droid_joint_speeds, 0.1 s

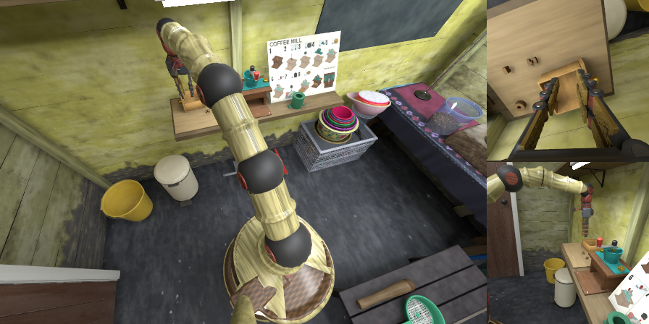R joints 4 46 3 50 -1 75 29, 835 -55 906, 10 -3 -99, 53 85 3, 30. Torso joints 6. Base. Camera 38 152 1484, 44 -30 -84, -56 -83 0

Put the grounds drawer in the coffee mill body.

[-0.10, 0.61, -0.27, -0.69, 0.03, 0.68, -0.70, 0.77, 0.000, 0.000, 0.000, 0.00]
